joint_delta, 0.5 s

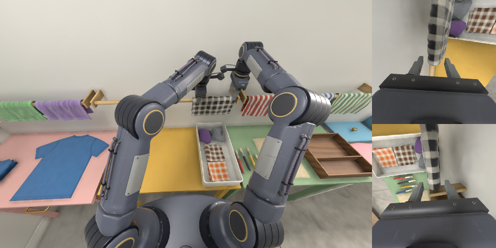R joints -2 37 -2 49 -19 86 -90, 609 -289 400, 14 0 -99, 99 -1 14, 54. L joints -42 55 -8 44 -23 76 -52, 600 -98 398, 37 0 -93, -93 1 -37, 55. Torso joints 592. Base. Head -3 49. Camera 52 -6 803, 66 -3 -75, -5 -100 0

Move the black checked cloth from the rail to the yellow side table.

R500502499519497481506494 L516521507472510514486491 E499500
